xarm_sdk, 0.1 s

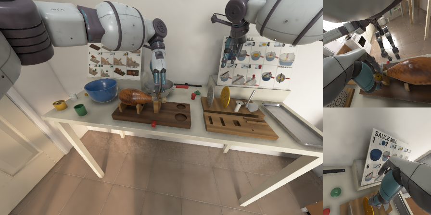R 889 -369 241, -1 -1 -100, 64 -77 0, 59, tips 21 4 153, 21 112 155, 9 54 93. L 761 18 152, 0 1 -100, 96 27 1, 34, tips 21 -31 153, 34 -85 154, 9 -85 154. Base. Head 0 36. Camera 266 0 393, 80 0 -60, 0 -100 0
right.set_servo_cartesian([889.2, -369.3, 241.5, 179.8, 0.7, 39.5])
right.set_gripper_position(420)
right.move_thumb(21.5, 3.7, 153.4)
right.move_index(20.9, 111.7, 154.6)
right.move_middle(8.8, 54.0, 93.2)
left.set_servo_cartesian([761.2, 18.0, 152.2, 179.6, -0.3, 105.4])
left.set_gripper_position(243)
left.move_thumb(21.2, -30.6, 152.7)
left.move_index(33.6, -84.7, 154.5)
left.move_middle(8.9, -85.2, 154.4)
base.move(0.0, 0.0, 0.0)
head.move(0.0, 36.5)

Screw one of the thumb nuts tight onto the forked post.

right.set_servo_cartesian([888.8, -368.8, 242.0, 179.8, 0.7, 39.5])
right.set_gripper_position(419)
right.move_thumb(21.5, 4.0, 153.4)
right.move_index(21.0, 111.9, 154.6)
right.move_middle(8.8, 53.9, 92.5)
left.set_servo_cartesian([758.7, 20.3, 156.0, 179.9, 0.2, 133.9])
left.set_gripper_position(244)
left.move_thumb(21.4, -30.3, 152.7)
left.move_index(33.6, -84.0, 154.5)
left.move_middle(8.8, -85.2, 154.3)
base.move(0.1, 0.1, 0.0)
